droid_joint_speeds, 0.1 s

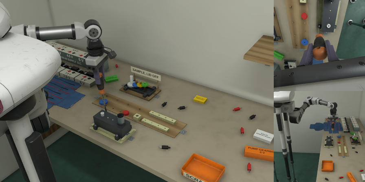R joints -67 111 84 114 68 86 -146, 669 49 220, 0 -1 -100, -99 -15 1, 31. Torso joints 641. Camera -229 -677 892, 72 44 -55, 49 -87 -6

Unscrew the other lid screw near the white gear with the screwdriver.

[-0.03, -0.25, -0.15, -0.05, 0.19, 0.24, 2.14, 0.80, 0.000]
